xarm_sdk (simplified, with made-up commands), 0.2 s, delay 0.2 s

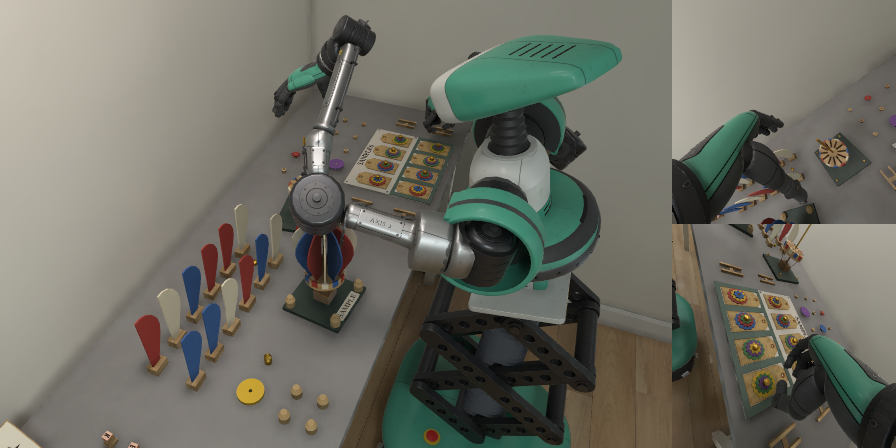R 291 -474 71, 0 0 -100, 73 69 0, 10, tips 17 29 107, 18 65 107, 6 43 73, -10 40 65, -21 39 59. L 499 -16 343, 0 0 -100, -100 0 0, 96, tips 15 12 123, 21 -106 124, 4 -106 125, -13 -107 122, -28 -104 102. Base. Camera 60 935 975, 27 -69 -68, -93 -37 0
right.set_servo_cartesian([291.0, -474.0, 70.6, 179.9, -0.1, 133.5])
right.set_gripper_position(86)
right.move_thumb(17.2, 29.3, 106.6)
right.move_index(17.6, 64.7, 107.2)
right.move_middle(6.0, 43.5, 72.9)
right.move_ring(-9.7, 40.1, 65.2)
right.move_little(-21.4, 39.3, 58.8)
left.set_servo_cartesian([499.4, -15.9, 343.2, 179.9, 0.0, -89.9])
left.set_gripper_position(850)
left.move_thumb(15.1, 12.0, 123.1)
left.move_index(21.1, -105.7, 124.2)
left.move_middle(4.0, -106.2, 125.3)
left.move_ring(-12.5, -106.9, 121.6)
left.move_little(-28.1, -104.4, 102.2)
base.move(0.0, 0.0, 0.0)

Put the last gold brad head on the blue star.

right.set_servo_cartesian([290.8, -474.1, 82.6, 179.9, -0.2, 133.5])
right.set_gripper_position(88)
right.move_thumb(17.1, 29.5, 106.6)
right.move_index(17.2, 64.2, 107.5)
right.move_middle(6.0, 43.4, 73.7)
right.move_ring(-9.7, 40.0, 65.9)
right.move_little(-21.3, 39.3, 59.9)
left.set_servo_cartesian([499.5, -15.7, 343.0, 179.9, 0.0, -89.9])
